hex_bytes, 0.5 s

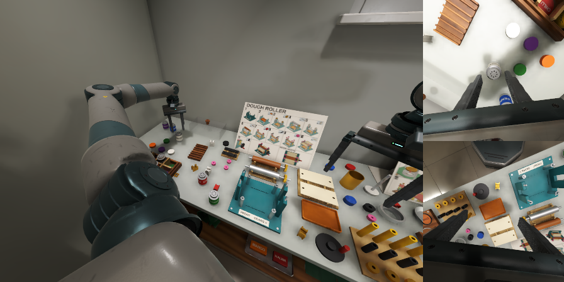R 408 341 239, 0 100 0, -58 0 81, 128. L -220 512 771, 0 100 0, -94 0 -35, 58. Base. Head 55 38. Camera 607, 0 62 78, 100 0 0

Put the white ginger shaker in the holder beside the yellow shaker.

8008008008008008000008008059D38008008008CF800800800800800
